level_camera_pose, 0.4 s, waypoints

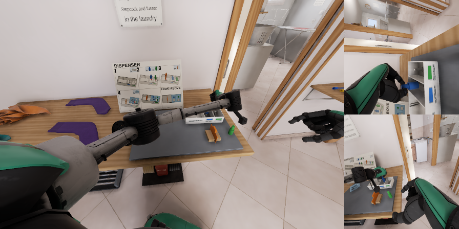R 414 302 247, -75 64 15, 18 -1 98, 39, tips 15 9 124, 15 84 125, 6 43 74, -10 40 66, -21 39 59. L 194 398 505, -49 74 46, -63 6 -77, 3, tips 15 -34 124, 16 -58 126, 7 -45 64, -10 -43 57, -22 -42 52. Base. Head 21 38. Camera 488, -2 67 74, 100 3 0
R604575312425564515518499598039t500500500i500500500m500500500r500500500l500500500 L549599376451574546437506423003t500500500i500500500m500500500r500500500l500500500 B500500500 E500500

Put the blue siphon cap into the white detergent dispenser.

Ri500501500 L549602376451574546437506423000t501492498i501508498r500500499l501500499
